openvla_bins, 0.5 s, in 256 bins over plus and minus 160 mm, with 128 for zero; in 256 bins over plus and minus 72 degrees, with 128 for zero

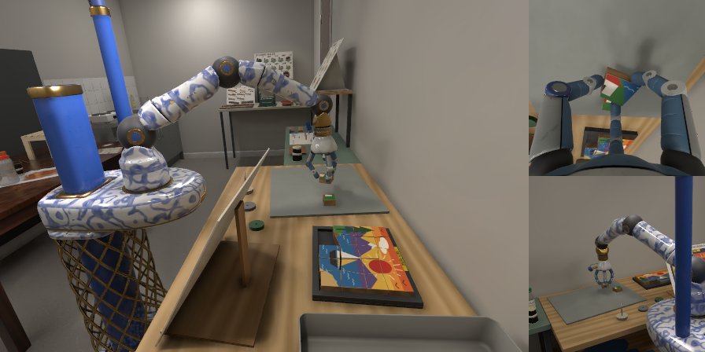R 221 -2 1011, 12 94 32, 91 2 -41, 48, tips 0 -30 145, 30 14 146, -30 14 146. Base. Camera 448, -6 -93 -35

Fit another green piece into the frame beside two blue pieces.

108 164 30 131 170 145 60 128 128 128 128 128 128 128 128 128 128 128 128
